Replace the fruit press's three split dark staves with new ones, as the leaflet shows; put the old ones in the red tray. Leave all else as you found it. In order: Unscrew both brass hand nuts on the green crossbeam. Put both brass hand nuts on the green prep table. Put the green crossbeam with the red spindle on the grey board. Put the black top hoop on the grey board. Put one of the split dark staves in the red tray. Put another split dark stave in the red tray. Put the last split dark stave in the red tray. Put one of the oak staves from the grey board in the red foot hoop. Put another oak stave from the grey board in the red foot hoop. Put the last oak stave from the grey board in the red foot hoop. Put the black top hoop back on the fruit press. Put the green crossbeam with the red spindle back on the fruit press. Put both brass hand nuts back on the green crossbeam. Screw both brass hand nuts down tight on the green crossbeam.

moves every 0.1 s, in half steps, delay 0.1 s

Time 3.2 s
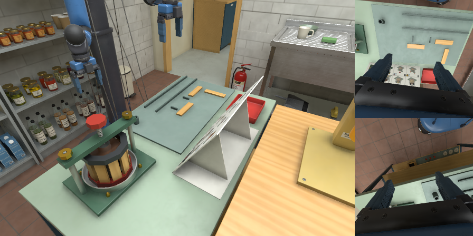C537 R403610460500600500563500578094e379570534 L496561477500600500563500578094e471528549

hold
B502497498
B506491494
B511482489
B517473483
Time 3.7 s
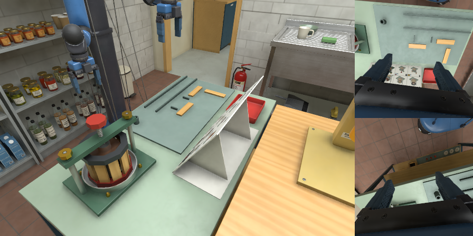C537 R401609458500600499564500577094e378570532 L494561474500600499564500577094e470528546

B522464477
B525458473
B528453470
B530450468
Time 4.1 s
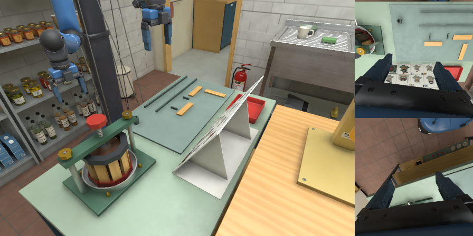C537 R388610437500600500570500572094e371570516 L482561447500600500570500572094e464528524

B531448467
B530448468
B530450468
B528454470
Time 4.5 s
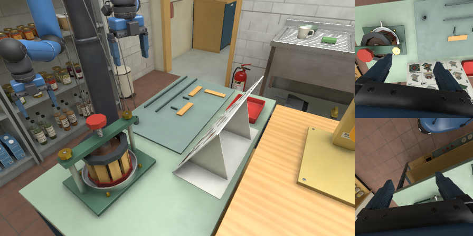C537 R368610412500600500576500565094e359570492 L462561412500600500576500564094e452527491

B525459473
B521465478
L502496508 B516473483
B511482488
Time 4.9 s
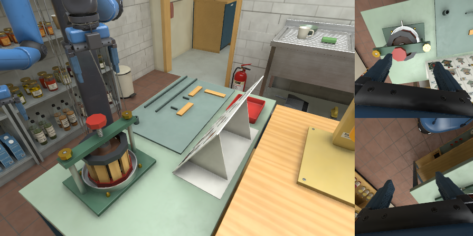C537 R350611394500600500581500558094e348570474 L444562386500600501581500558094e440527465

B506491494
hold
hold
hold
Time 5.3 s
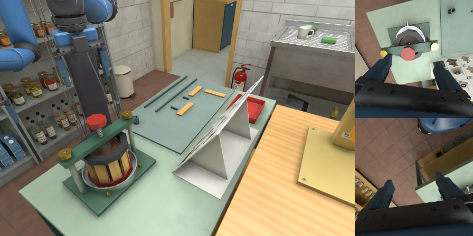C537 R347610391500600500582500557094e344570469 L441561382500600500582500557094e437527458

hold
hold
R501500495500504500460 L498502497500506500460
R522492487500524500460 L505510504500532500460
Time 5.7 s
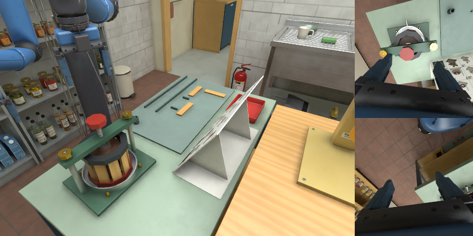C537 R347610392500600500582500557094e344570469 L441561383500600500583500557094e437528458

R547484477500548500460 L514518512500562500460
R558480473500558500500 L522524517500582500500
R562480471500560500500 L525528518500592500500
R561482469499562498500 L523530515500596500472
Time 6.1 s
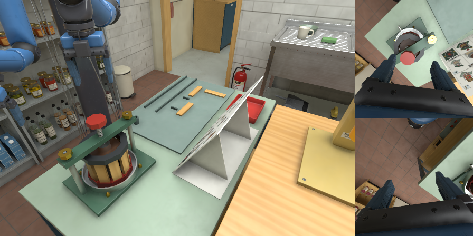C537 R357607386499600500597501524094e345569464 L444566385500600500600500509071e438531460

R558482468499560498500 L518528515500598500500
R555480468499560498500 L518528515500600500500
R557480467498562497463 L519530517500598500500
R559480470498562497500 L522528517500598500500
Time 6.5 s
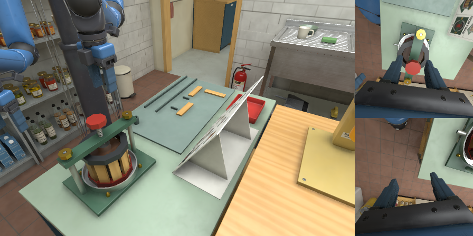C537 R370603379500600499597500477065e349568454 L449572388500600500578500438050e440535464

R559480470499560498500 L522528517500598500500
R559480470499560498500 L522528517499598498500
R560480467499562498500 L521530516499600498500
R558480468501562497500 L521528516500600500500
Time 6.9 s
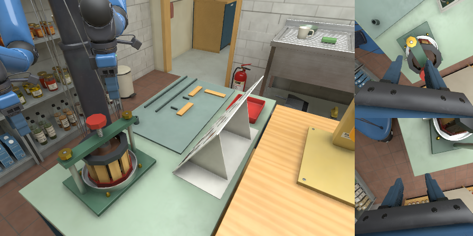C537 R384598372500600498576499435050e355565445 L454579392500600500514500401050e442540468

R556480469502562499500 L519528517502596499500
R556482469502560499500 L517524513500582500500
R559480470502560499500 L513518511500562500500
R559480470500562500500 L507510508500534500500
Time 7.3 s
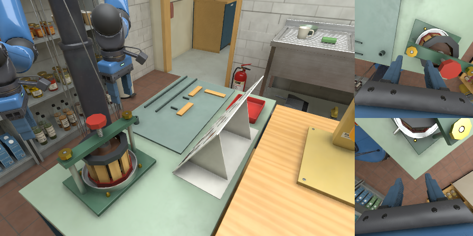C537 R396594365500600500538500407050e362559435 L458585395500600500449500414050e444543472

R559480470500562500500 L501502502500512500500
R559480470500560500500
R558480468500560500500
R558480468499562498500
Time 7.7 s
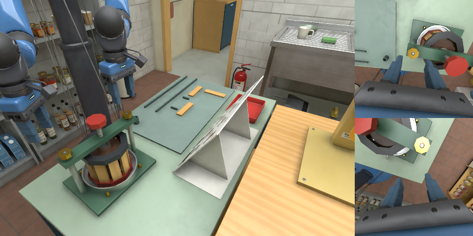C537 R410590358500600500491500400050e371552426 L458586395500600500441500419050e444544472

R556480469499562498500
R554482473500558500500
R549484476500550500500
R529488486499530498500
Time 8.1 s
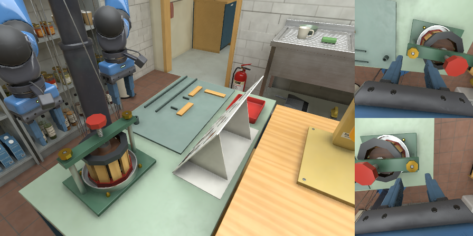C537 R422586351500600501448501415050e379542418 L458586395500600500441500419050e444544472

hold
hold
hold
hold
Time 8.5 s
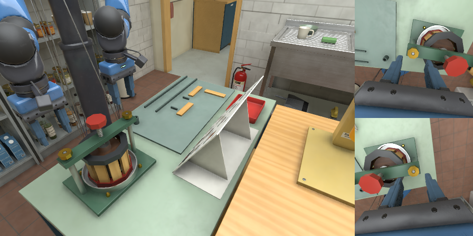C537 R425585350501600500441501419050e381539416 L458586395500600500441500419050e444544472

hold
L501500502
hold
hold
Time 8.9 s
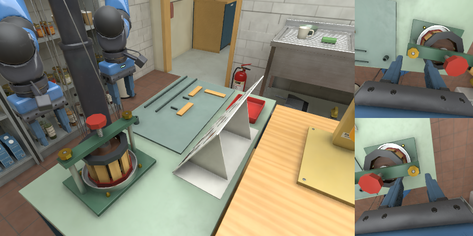C537 R425585350501600500441501419050e381539416 L458586396500600500441500419050e444544472

hold
R500504500 L498502501
R500518500e502516499 L500516500e500518500
R500532500e500536500 L501534502e500536500
R500544500e501544502 L501544502e500544500
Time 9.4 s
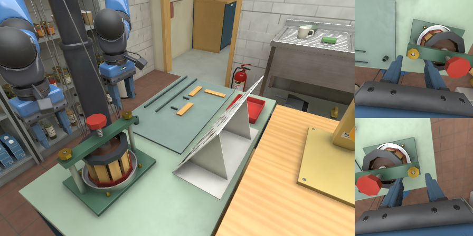C537 R424588350501600500441501419050e381540416 L458589396500600500441500419050e444545472

R502544499e501540502 L500544500e500542500
R500538500e500538500 L500538500e500540500
R498522501e502530499 L500524500e499530498
R498506501
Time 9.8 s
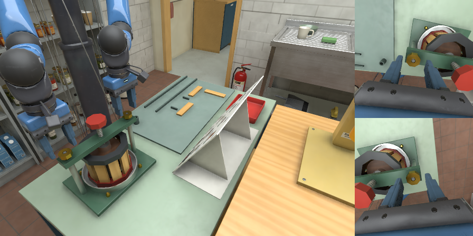C537 R425598350501600501441501419050e381549416 L458598396500600500441500419050e444555473

hold
hold
hold
hold
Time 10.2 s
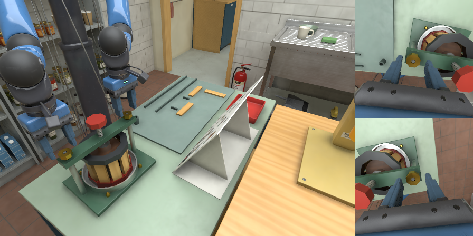C537 R424598350501600500441501419050e381551416 L458598396500600500441500419050e444556472

R501514502 L498514501
R500526504499500503500 L498526504
R500530504 L498530504
R501524502 L498526501
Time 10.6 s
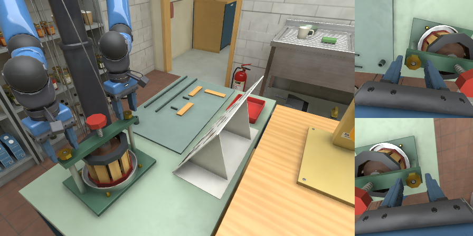C537 R425602350499600500441500419050e381552416 L458602396500600500441500419050e444557473

R500514500 L500516500
hold
hold
R500500500499500498474 L498498501500500500473
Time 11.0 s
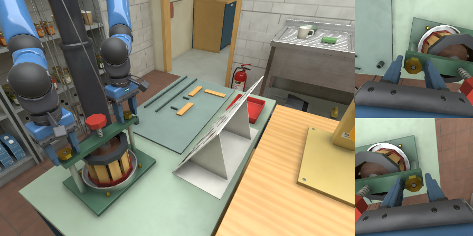C537 R425604350499600500441500419050e381552417 L458605396500600500441500419050e444557474

hold
R501498502500500500500
L501500502
hold
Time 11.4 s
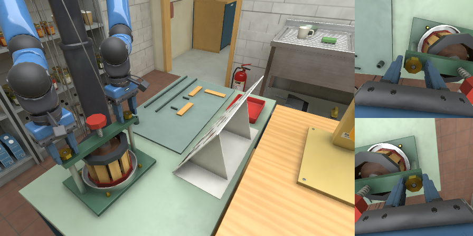C537 R425604350500600500441500419033e381552417 L458605396500600500441500419043e444557474

hold
hold
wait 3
R500500500500456500500 L500498500500458500500
R500500500500410500500 L500498500500416500500
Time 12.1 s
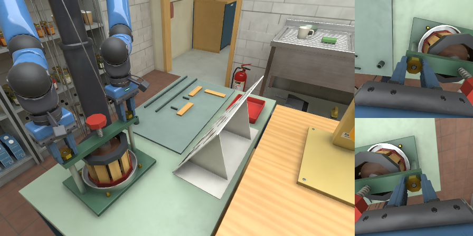C537 R425604350500600500441500419032e381552417 L458605396500600501441500419032e444558474

R500500500500396500500 L500498500499404498500
R500500500500394500500 L500498500499402498500
R500500500500394500500 L500498500499402498500
R500500500500394500500 L500498500499402498500
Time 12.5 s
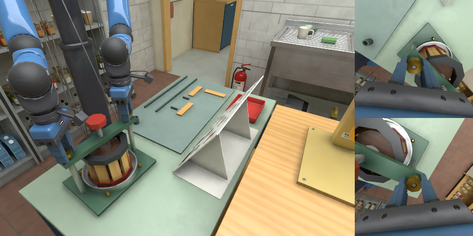C537 R425604350500600500512500401032e381552417 L458605396500600500507500400032e444557474

R500500500500394500500 L500498500499402498500
R499500498500396500500 L500498500499402498500
R499498498500396500500 L500498500499402498500
R499498498500394500500 L500498500499402498500
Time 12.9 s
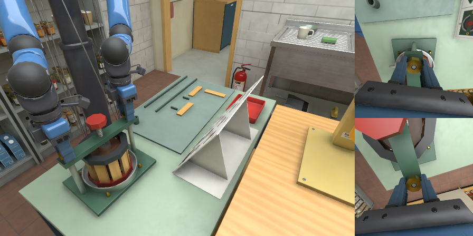C537 R425604350500600500580500440032e381552417 L458605396500600500573500432032e444557474

R499498498500394500500 L500498500499402498500
R501498497500394500500 L500498500501402497500
R502498499500394500500 L500498500502402499500
R502498499500394500500 L500498500500402500500
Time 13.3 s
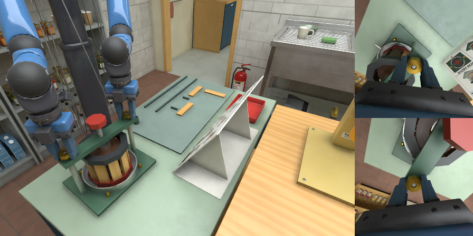C537 R424604350500600500598500518032e381552417 L458604396500600500600500501032e444558474

R502498499500394500500 L498498501500402500500
R502498499500394500500 L498498501502402499500
R502498499500396500500 L498498501502402499500
R502498499500396500500 L498498501502402499500
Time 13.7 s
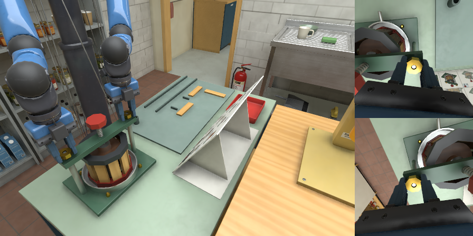C537 R424604350500600500554500584032e381552417 L458604396500600500572500570032e444558474

R502500499500394500500 L498498501502402499500
R502500499500394500500 L498498501502402499500
R502500499500394500500 L498498501502402499500
R503500501500394500500 L498498501502402499500
